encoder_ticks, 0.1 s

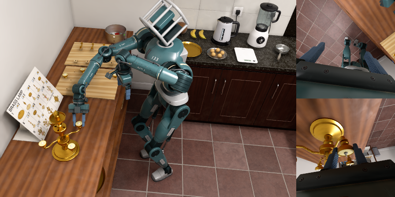R joints 88 -6 -110 39 -60 46 152, 626 119 162, 23 50 -83, -90 44 1, 40. L joints 147 47 -119 105 129 -97 50, 382 228 443, 0 0 -100, 0 -100 0, 110. Torso joints 425. Base. Camera 750 1256 1407, -33 -65 -68, -91 41 4
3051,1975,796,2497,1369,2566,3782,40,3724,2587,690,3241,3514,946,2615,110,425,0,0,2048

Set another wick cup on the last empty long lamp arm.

3050,1975,796,2497,1369,2565,3782,31,3724,2587,690,3241,3514,946,2615,110,425,0,0,2048
